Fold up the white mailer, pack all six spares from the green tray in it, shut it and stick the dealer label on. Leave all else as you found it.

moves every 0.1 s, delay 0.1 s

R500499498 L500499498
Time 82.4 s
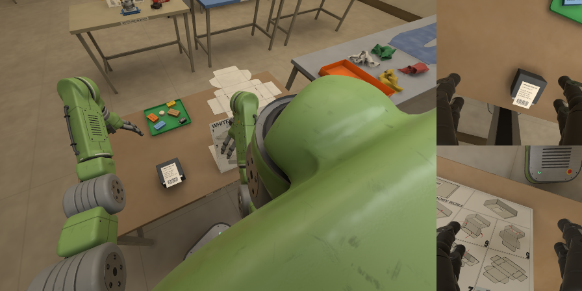C558 R518664357500600500428500431126t518426647i518574647m482574647r482426647e523625283 L398645348500600500572500569126t518574647i518426647m482426647r482574647e425602279 E456558

E508499
E527496
R500499499 E556492
E587488
E616484
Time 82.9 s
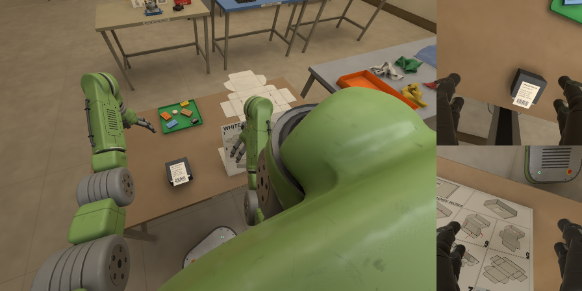C557 R534664352500600500419500441126t518426647i518574647m482574647r482426647e530625279 L414646361500600500581500559126t518574647i518426647m482426647r482574647e432602288 E464557

E638481
E653478
E658478
E655478
E642480
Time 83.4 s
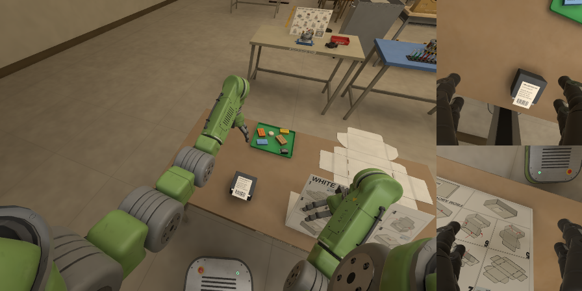C551 R599665301500600500400500506126t518426647i518574647m482574647r482426647e549627247 L511647384500600500600500494126t518574647i518426647m482426647r482574647e479603316 E503551

E622483
E594487
E561491
hold
hold
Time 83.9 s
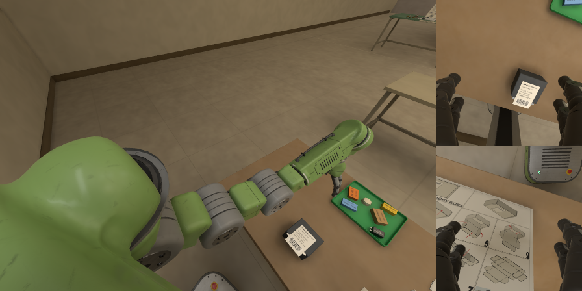C546 R618667225500600500424500565126t518426647i518574647m482574647r482426647e545628212 L597648344500600500576500435126t518574647i518426647m482426647r482574647e531605309 E540546

hold
hold
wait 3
E490503
E466508
E432515
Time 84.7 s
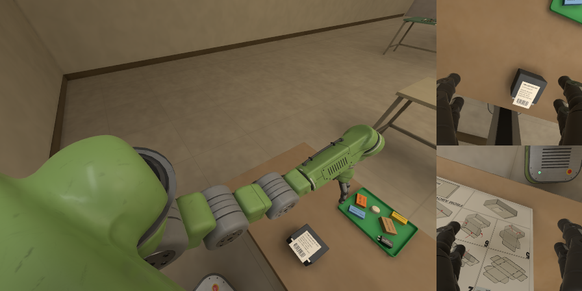C546 R617667223500600500425500566126t518426647i518574647m482574647r482426647e545628211 L599648342500600500575500434126t518574647i518426647m482426647r482574647e532605308 E542546

E401521
E383525
E382525
E400522
E432515
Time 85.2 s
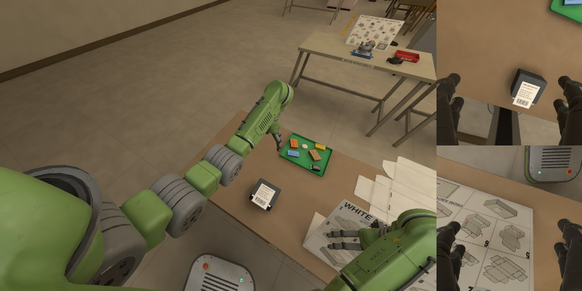C552 R609665282500600500403500523126t518426647i518574647m482574647r482426647e550626238 L537647379500600500597500477126t518574647i518426647m482426647r482574647e493603318 E514552

hold
hold
hold
hold
hold
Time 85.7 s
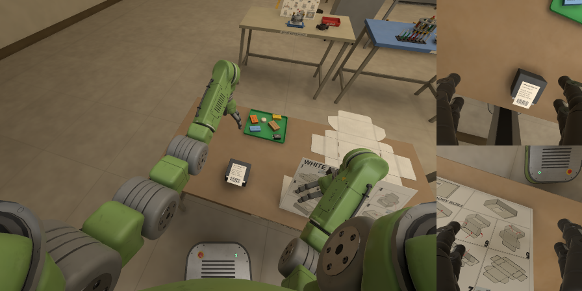C555 R595665308500600500400500500126t518426647i518574647m482574647r482426647e548626251 L502646385500600500600500500126t518574647i518426647m482426647r482574647e474602316 E500555

hold
hold
hold
Re502506502 Le500498501
hold
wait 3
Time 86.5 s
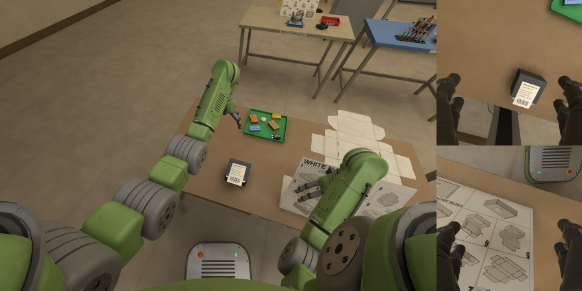C555 R594664308500600500400500500126t518426647i518574647m482574647r482426647e548627251 L502646385500600500600500501126t518574647i518426647m482426647r482574647e474602316 E500555

B500502499
B500506496
B499511492
B498516488
B498521485
B499526482
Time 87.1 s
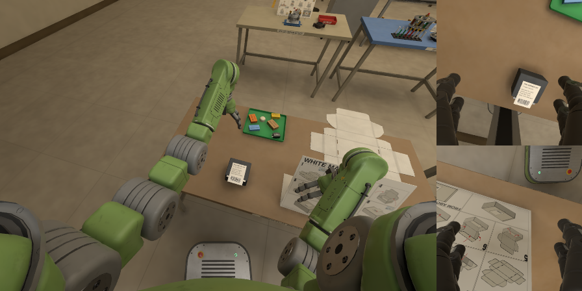C555 R594664308500600500400500500126t518426647i518574647m482574647r482426647e547627251 L501646385500600500600500500126t518574647i518426647m482426647r482574647e473602315 E500555

B498531479
B498535475
B498539472
B498543470
B497547468
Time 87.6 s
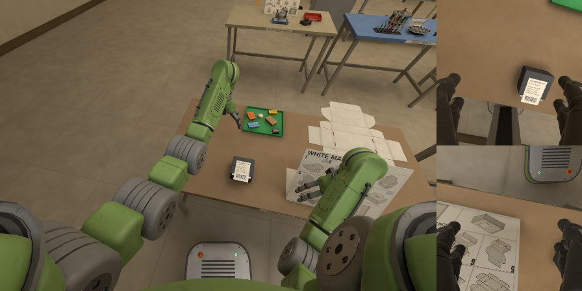C555 R594664308500600500400500500126t518426647i518574647m482574647r482426647e548627251 L502646385500600500600500501126t518574647i518426647m482426647r482574647e473602316 E500555

B497551465
B497554462
B498557460
B498560457
B497563455
